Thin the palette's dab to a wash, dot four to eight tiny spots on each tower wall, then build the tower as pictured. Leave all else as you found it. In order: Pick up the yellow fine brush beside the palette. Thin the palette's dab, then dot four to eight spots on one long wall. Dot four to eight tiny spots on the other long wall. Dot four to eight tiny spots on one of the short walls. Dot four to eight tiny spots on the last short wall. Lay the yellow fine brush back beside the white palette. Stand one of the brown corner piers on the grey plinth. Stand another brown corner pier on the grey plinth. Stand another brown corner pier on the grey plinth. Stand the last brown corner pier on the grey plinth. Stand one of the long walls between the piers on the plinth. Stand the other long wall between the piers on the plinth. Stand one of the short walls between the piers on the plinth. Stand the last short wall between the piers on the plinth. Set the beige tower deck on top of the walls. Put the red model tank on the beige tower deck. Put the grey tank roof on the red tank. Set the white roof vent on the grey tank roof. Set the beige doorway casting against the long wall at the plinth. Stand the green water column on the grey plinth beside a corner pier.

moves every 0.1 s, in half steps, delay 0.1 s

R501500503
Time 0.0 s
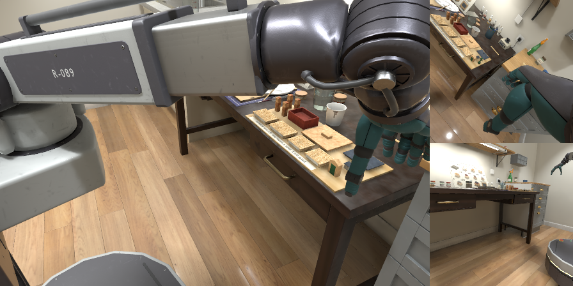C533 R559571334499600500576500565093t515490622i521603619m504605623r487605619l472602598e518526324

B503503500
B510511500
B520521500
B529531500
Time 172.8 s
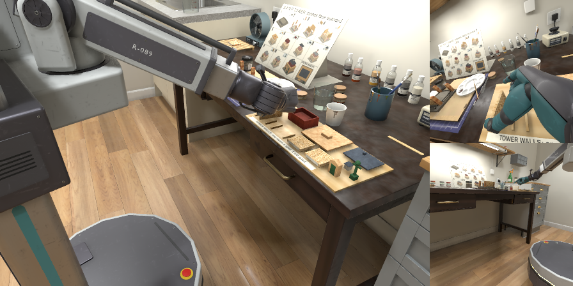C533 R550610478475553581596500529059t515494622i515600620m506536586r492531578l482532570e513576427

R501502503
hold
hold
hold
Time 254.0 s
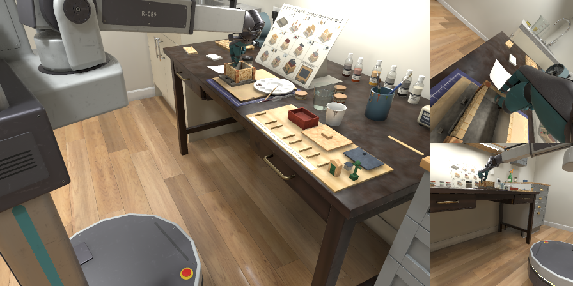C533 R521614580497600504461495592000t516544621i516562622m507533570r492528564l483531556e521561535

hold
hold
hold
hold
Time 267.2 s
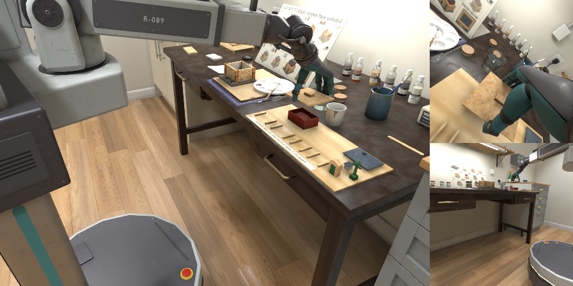C533 R574605476495600497586506550092t515489621i521597621m504595623r487594619l472591604e530549454

R440496622
R440496622
R441494621
R441494621
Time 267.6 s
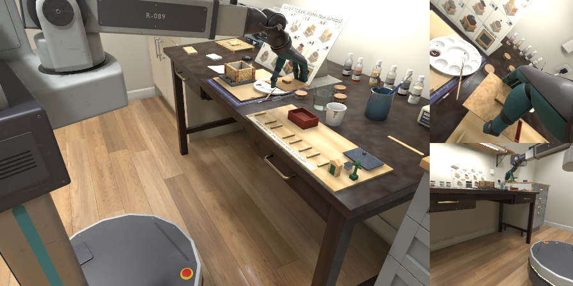C533 R561604502495600497586506550092t514489621i521597621m504595623r487594619l472591604e519548475

R440494622502498501500
R443496621
R443496621
R442496619t499512501m501494500r501497501
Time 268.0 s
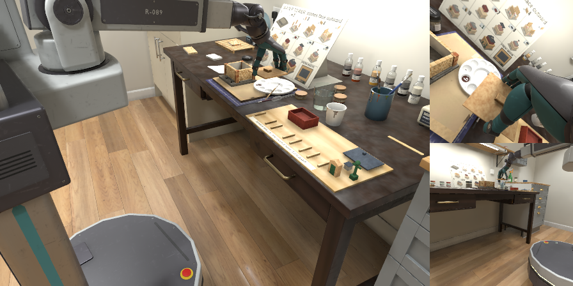C533 R548603528495600497586506550092t514489621i521597621m504595623r487594619l472591604e509548496

R441496621
R441498621
R446504614t500512501r500499500
R451512601
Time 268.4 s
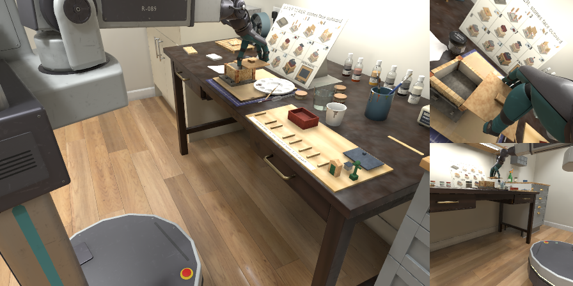C533 R535602553495600497586506550092t515489621i521597621m504595623r488594620l473591604e499547518

R463520578
R473524554
R486522529
R495516511
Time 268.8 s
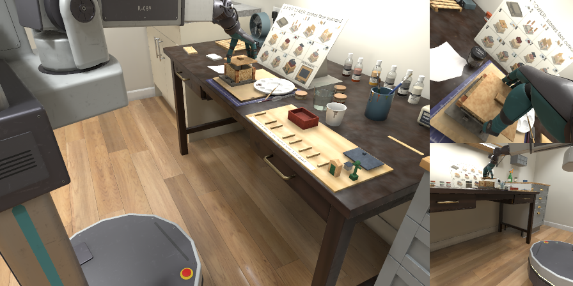C533 R526606570495600497586506550092t515488621i521597621m504595623r488595620l473591604e493551533

hold
hold
hold
R503500499
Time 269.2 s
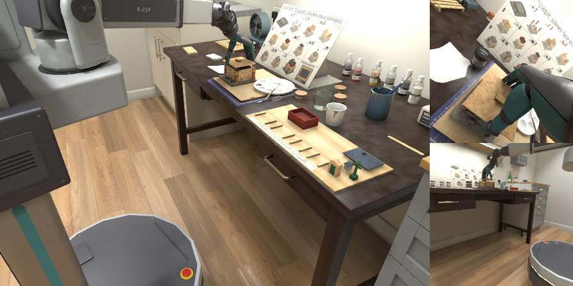C533 R526608572495600498586505551092t515488621i521597621m504595623r488595620l473591604e493553534

hold
hold
hold
hold
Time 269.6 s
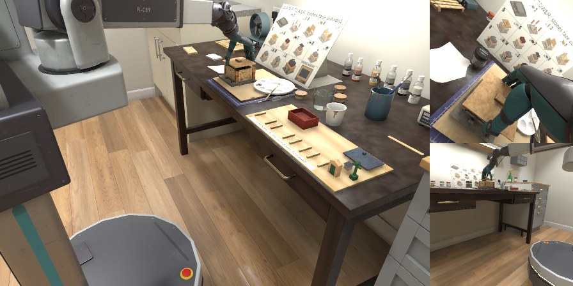C533 R526608572495600498586505551092t515488621i521597621m504595623r488595620l473591604e493553534

hold
R502498496
hold
Ri500486502r500498500
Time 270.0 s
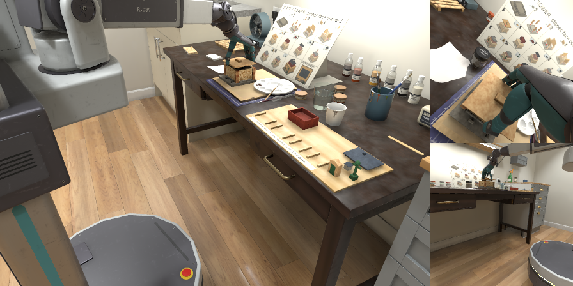C533 R526608571495600498586505551092t515488621i521597621m504595623r488595620l473591604e493553534

hold
hold
R504498502502500501500
R506500502502502501500r500497501
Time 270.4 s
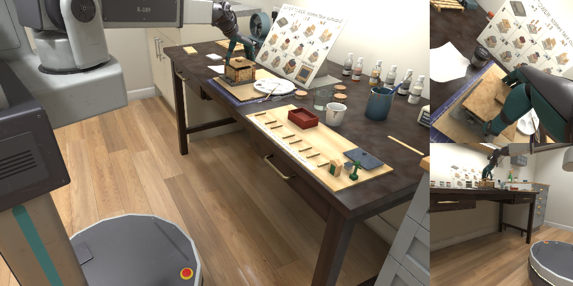C533 R526608571495600498586505551092t515489621i521597621m504595623r488594619l473591604e493553534

R508502501504502502500
R506506500505502504500
R504510500r500499500
R504512502
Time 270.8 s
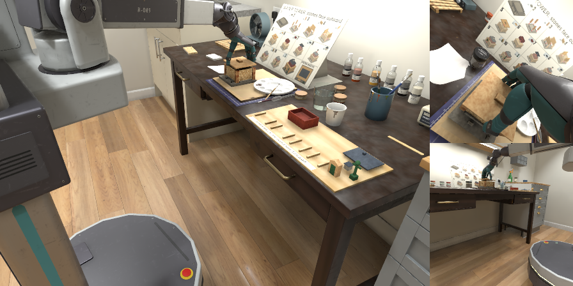C533 R527609572494600500587505550092t515488621i521597621m504595623r488594620l473591604e494553534

R502510501
R503508499
R501506498
hold
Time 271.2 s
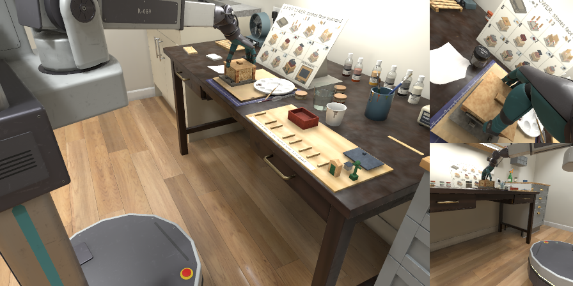C533 R527611572493600501587506550092t515489621i521597621m504595623r488595620l473591604e494555534

hold
hold
R503500499
hold
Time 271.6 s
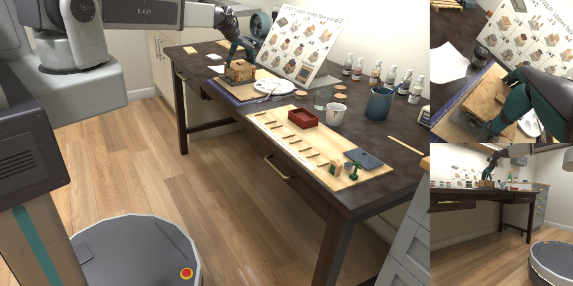C533 R527612572493600501587506550092t515489621i521597621m504595623r488595620l473591604e494556534

hold
Rt499509501i499490502m500495500
R503498499t500503500i500497501m500498500r500499500
Rt500499500i500500499m500501500r500501500
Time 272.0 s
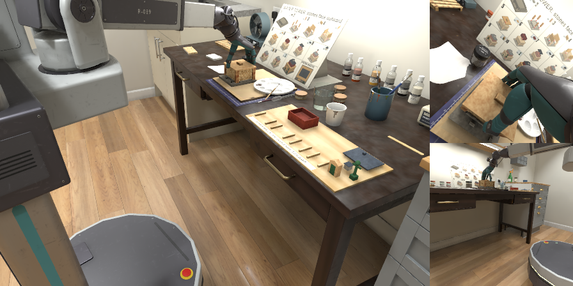C533 R527612572493600500587506550092t515489621i521597621m504595623r488595620l473591604e494556534

Rl500501500
Rt500499499i500500499m500501500r500501500
R501498498t500499499i500501499m500501500r500502500l500502499
R501494498t500497498i500504498m500503500r500504500l500503499
